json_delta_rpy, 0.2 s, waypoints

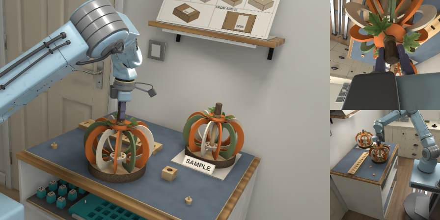R 562 -111 219, 0 0 -100, 71 70 0, 25. Base. Camera -264 -664 610, 85 41 -34, 47 -87 12

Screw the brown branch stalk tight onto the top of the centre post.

{"arm": {"position": {"x": -3.2, "y": 9.3, "z": -2.1}, "rotation": {"roll": 0.0, "pitch": -0.1, "yaw": -48.2}, "grip": 0.26}, "base": {"forward": 0.0, "left": 0.2, "turn_left": 0.0}}
